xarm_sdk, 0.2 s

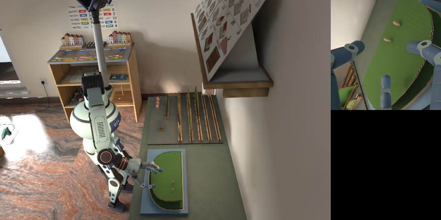R 543 -448 967, 85 21 -49, -48 -10 -87, 74, tips 0 -45 146, 39 22 147, -39 23 146. Base. Camera 879 -1192 1909, -27 77 -57, 95 30 -6
arm.set_servo_cartesian([543.5, -447.9, 967.1, -119.1, 0.8, -76.8])
arm.set_gripper_position(442)
arm.move_thumb(0.0, -45.0, 146.2)
arm.move_index(38.6, 22.4, 146.7)
arm.move_middle(-39.2, 22.5, 146.2)
base.move(0.0, 0.0, 0.0)

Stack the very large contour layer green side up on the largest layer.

arm.set_servo_cartesian([577.6, -451.3, 972.0, -119.8, 1.0, -76.8])
arm.move_thumb(0.0, -44.8, 146.2)
arm.move_index(38.4, 22.8, 146.6)
arm.move_middle(-39.3, 22.5, 146.1)
base.move(-0.1, 0.0, 0.0)
